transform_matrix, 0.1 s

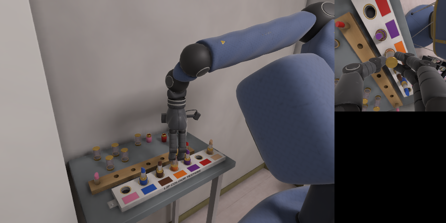R 476 -3 85, -4 2 -100, -95 30 5, 15, tips 0 -20 175, 15 19 177, -15 18 177. Base. Camera -24 258 469, 85 -39 -37, -41 -91 2
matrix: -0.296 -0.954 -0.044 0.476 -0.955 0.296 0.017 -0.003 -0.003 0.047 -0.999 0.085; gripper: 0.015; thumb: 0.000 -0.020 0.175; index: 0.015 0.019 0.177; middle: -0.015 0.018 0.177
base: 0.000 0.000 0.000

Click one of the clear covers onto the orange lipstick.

matrix: -0.296 -0.954 -0.046 0.475 -0.955 0.296 0.016 -0.004 -0.002 0.049 -0.999 0.076; gripper: 0.000; thumb: 0.000 0.005 0.164; index: 0.015 -0.003 0.168; middle: -0.015 -0.003 0.169
